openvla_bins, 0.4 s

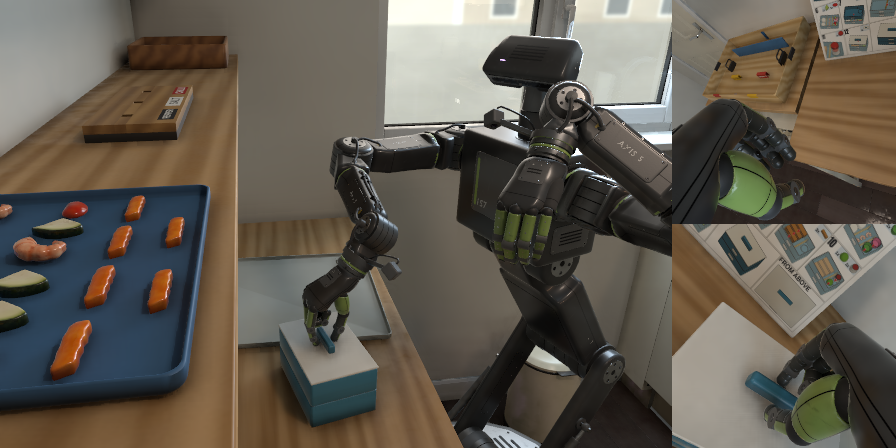R -20 216 1074, -2 92 39, -92 13 -37, 10, tips 15 29 124, 15 65 126, 7 42 71, -10 39 64, -21 39 58. L 261 38 837, 1 92 40, 62 -32 72, 18, tips 15 -30 125, 21 -63 125, 5 -63 125, -12 -63 122, -27 -66 109. Base. Camera 740, 0 -92 -40

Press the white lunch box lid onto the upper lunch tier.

134 107 121 128 128 128 54 129 119 128 128 136 128 128 129 129 128 129 129 128 128 128 128 128 128 128 128 128 49 128 128 128 128 128 128 128 128 128 128 128 128 128 128 128 128 128 128
